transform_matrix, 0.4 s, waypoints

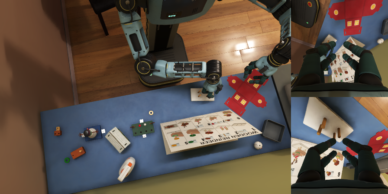R 463 126 818, 30 20 -93, -49 87 3, 14, tips 18 -15 131, 19 15 131, -19 15 131, -19 -15 131. L 450 266 968, 16 -22 -96, 86 51 3, 17, tips 18 17 131, 19 -16 131, -19 -17 131, -19 16 131. Base. Camera 607 -270 1869, -18 4 -98, 20 98 0
right matrix: -0.819 -0.488 0.301 0.463 -0.446 0.872 0.201 0.126 -0.360 0.030 -0.932 0.818; gripper: 0.014; thumb: 0.018 -0.015 0.131; index: 0.019 0.015 0.131; middle: -0.019 0.015 0.131; ring: -0.019 -0.015 0.131
left matrix: -0.489 0.857 0.162 0.450 0.828 0.515 -0.221 0.266 -0.273 0.026 -0.962 0.968; gripper: 0.017; thumb: 0.018 0.017 0.131; index: 0.019 -0.016 0.131; middle: -0.019 -0.017 0.131; ring: -0.019 0.016 0.131
base: 0.000 0.000 0.000

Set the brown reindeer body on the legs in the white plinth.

right matrix: -0.819 -0.488 0.301 0.463 -0.446 0.872 0.200 0.126 -0.360 0.030 -0.933 0.830; thumb: 0.018 -0.016 0.131; index: 0.019 0.016 0.131; middle: -0.019 0.016 0.131; ring: -0.019 -0.016 0.131
left matrix: -0.489 0.857 0.162 0.450 0.829 0.515 -0.220 0.267 -0.272 0.026 -0.962 0.968; ring: -0.019 0.017 0.131
